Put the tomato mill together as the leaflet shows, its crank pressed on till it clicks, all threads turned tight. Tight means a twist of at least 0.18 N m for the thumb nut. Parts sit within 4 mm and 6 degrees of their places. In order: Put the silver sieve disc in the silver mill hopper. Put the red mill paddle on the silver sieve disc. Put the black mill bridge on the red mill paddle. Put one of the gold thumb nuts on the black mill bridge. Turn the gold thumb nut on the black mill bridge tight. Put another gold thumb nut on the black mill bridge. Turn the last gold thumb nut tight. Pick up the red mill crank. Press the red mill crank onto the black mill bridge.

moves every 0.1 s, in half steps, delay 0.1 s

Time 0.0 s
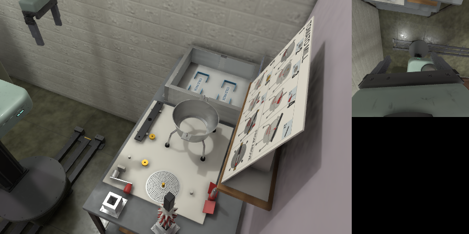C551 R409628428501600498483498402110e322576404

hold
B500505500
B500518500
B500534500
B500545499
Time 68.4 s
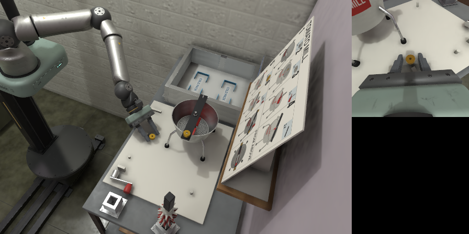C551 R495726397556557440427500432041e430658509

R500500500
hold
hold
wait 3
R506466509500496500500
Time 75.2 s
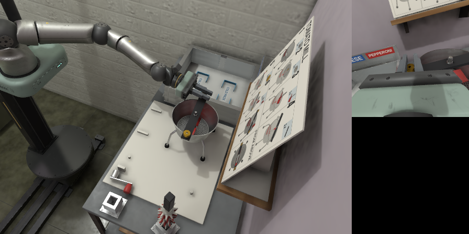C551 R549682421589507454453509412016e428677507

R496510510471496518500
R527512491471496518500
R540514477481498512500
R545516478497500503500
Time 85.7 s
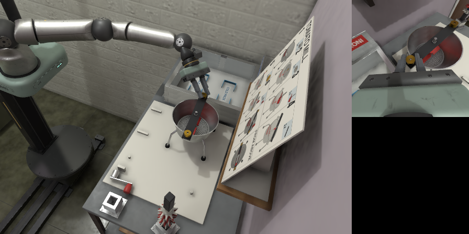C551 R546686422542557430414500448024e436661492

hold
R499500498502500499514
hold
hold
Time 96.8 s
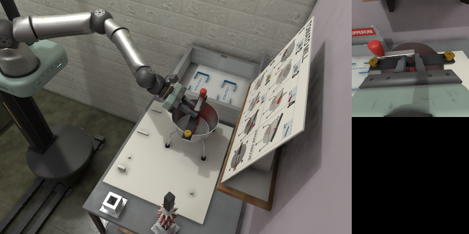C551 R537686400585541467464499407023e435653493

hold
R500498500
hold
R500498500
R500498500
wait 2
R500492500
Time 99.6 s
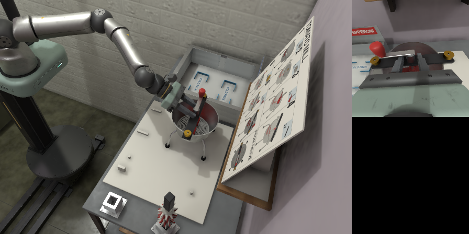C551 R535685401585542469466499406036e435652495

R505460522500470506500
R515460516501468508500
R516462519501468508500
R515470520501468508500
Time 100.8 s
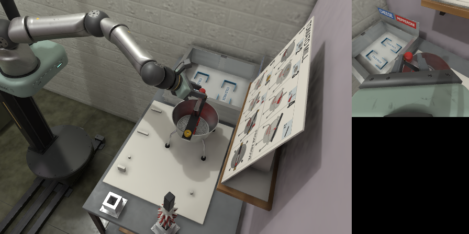C551 R541674416578557526532500405036e438642470

R541504473500526500500
R536500462500534500500
R532500461500536500500
R524500458500536500500
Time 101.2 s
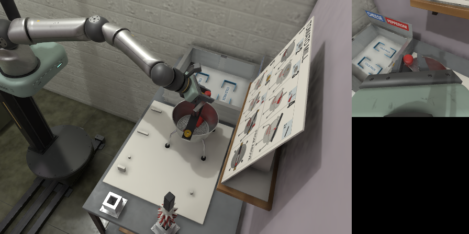C551 R551676411581558511514500401036e438646466

R519500456500536500500
R511500452500538500500
R504500451499538498500
R498500453499536498500e503518503
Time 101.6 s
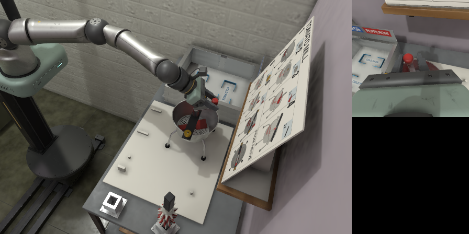C551 R554676402581558491489500401036e438647466

R491500452500534500500e501520502
R483500453498536501500
R476500458498536501500
R472500464500536500500
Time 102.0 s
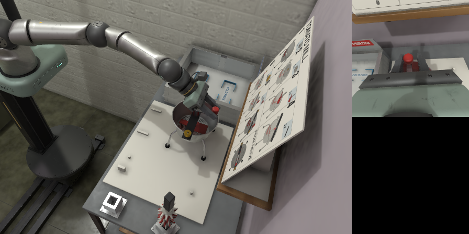C551 R553676391576557469462500407036e439651466

R464500465500536500500
R460500471500536500500
R456500477500536500500
R452500483500536500500
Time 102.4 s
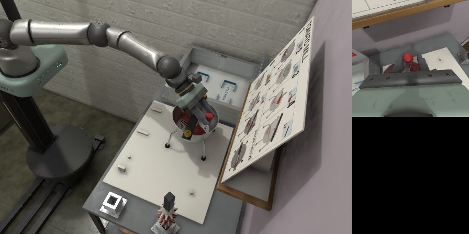C551 R544676383563557448436500423036e439654473

R451502490500536500500
R452502498500536500500
R455500505500534500500
R466500507500522500500
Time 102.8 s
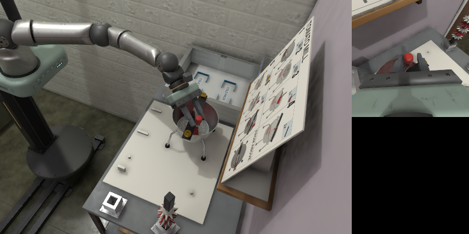C551 R535676381549557434419500441036e438658478

R479500506500510500500
hold
R498500501
hold
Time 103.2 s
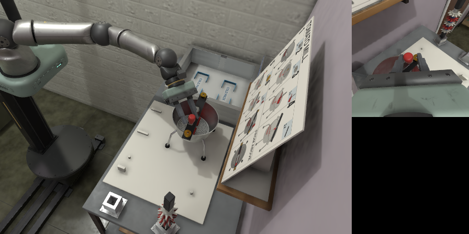C551 R529676382541557429414500450036e438660482

R500500500
hold
R501498504
R501492513
R488468535
R471446557e489486563
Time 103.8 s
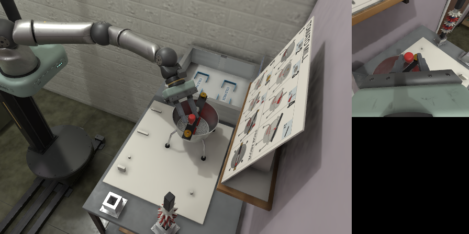C551 R529675384541557429414500450036e437658486

R463438569
R461440570
R459442570
R462448567
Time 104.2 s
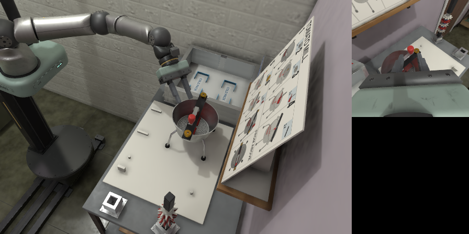C551 R522663397542557429414501449036e434655498

R477468539
hold
R499500498
hold
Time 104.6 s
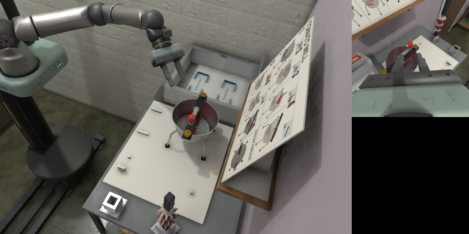C551 R516655406542557429414500450036e430652507

hold
hold
hold
hold
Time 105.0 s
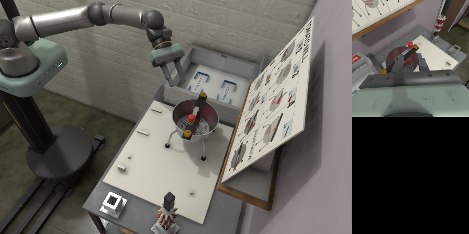C551 R516655406541557429414500450036e430652507

hold
hold
hold
hold
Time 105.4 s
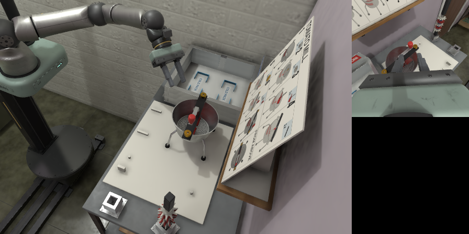C551 R516655406541557429414500450036e430652507

hold
hold
hold
hold
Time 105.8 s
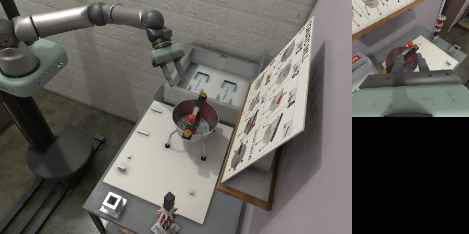C551 R516655406541557429414500450036e430652507

done
